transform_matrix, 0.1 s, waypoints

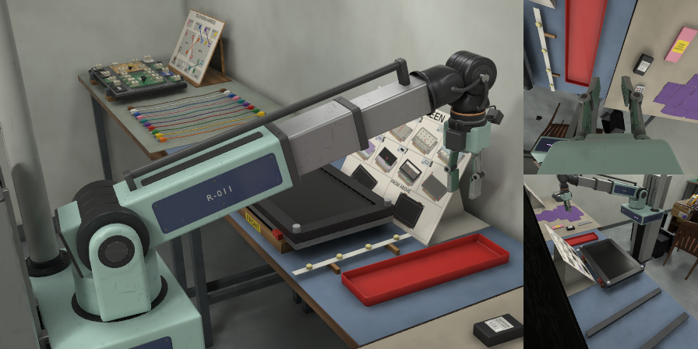R 721 -72 1049, 0 0 -100, 30 -96 0, 36. Base. Camera -118 -1017 1632, 37 84 -40, 90 -43 -6
matrix: 0.955 0.296 0.001 0.721 0.296 -0.955 -0.003 -0.072 0.000 0.003 -1.000 1.049; gripper: 0.036
base: 0.000 0.000 0.000

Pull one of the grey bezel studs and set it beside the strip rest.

matrix: 0.864 0.503 0.002 0.682 0.503 -0.864 -0.003 -0.018 0.000 0.004 -1.000 1.033; gripper: 0.034
base: 0.000 0.001 -0.001
